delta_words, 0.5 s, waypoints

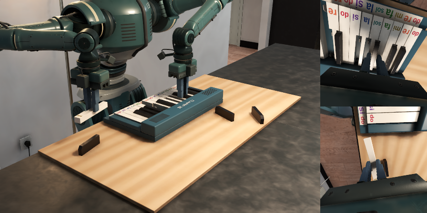R -212 477 1109, 0 100 0, 89 0 -46, 15. L 79 523 1338, 0 100 -1, 63 0 78, 17. Base. Camera 587, 0 40 92, 100 1 0

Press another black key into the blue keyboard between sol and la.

R right 95 down 1 away 54 cw 47 close 15 L right 3 up 25 near 1 cw 1 B500500500
